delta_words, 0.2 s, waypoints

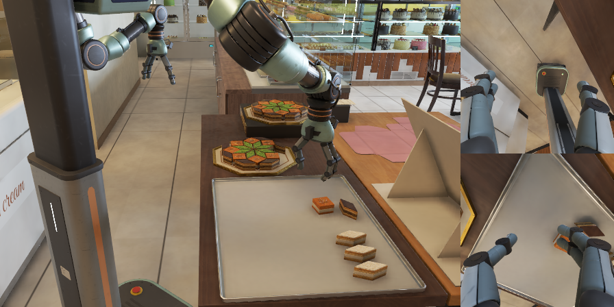R 230 465 941, 0 100 0, 71 0 -70, 65, tips 0 -42 145, 12 40 147, -12 40 146. L -275 344 1488, 0 100 0, 80 0 -60, 126, tips 0 75 145, 12 -74 147, -12 -74 147. Base. Camera 546, 0 41 91, 100 -1 0

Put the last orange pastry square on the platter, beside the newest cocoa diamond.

R right 15 down 5 near 80 cw 28 close 1t500500500i500500500m500500500 L down 1 away 1 B500500500
